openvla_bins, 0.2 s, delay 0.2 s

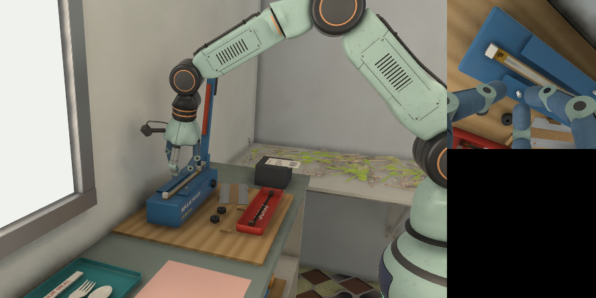R -116 56 954, -14 89 44, 22 -41 89, 16, tips 0 -24 146, 10 6 147, -10 6 147. Base. Camera 456, 3 -96 -27

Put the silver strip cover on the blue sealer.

155 121 157 143 75 117 29 128 128 128 128 128 128 128 128 128 128 128 128
